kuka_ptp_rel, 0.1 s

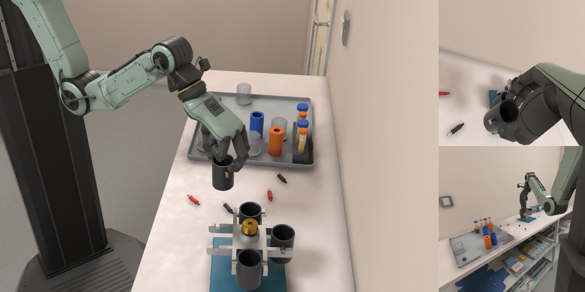R joints -25 16 111 -2 -91 4, 588 251 219, -1 0 -100, 94 35 -1, 44, tips 20 23 149, 31 86 150, 8 87 150, -13 52 68. Torso joints 816. Base. Camera 1317 -233 883, -68 44 -58, 54 84 0

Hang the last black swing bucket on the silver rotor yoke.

PTP_REL {A1 1.78, A2 1.60, A3 -1.96, A4 -0.77, A5 0.28, A6 1.05}
GRIP(29.3)
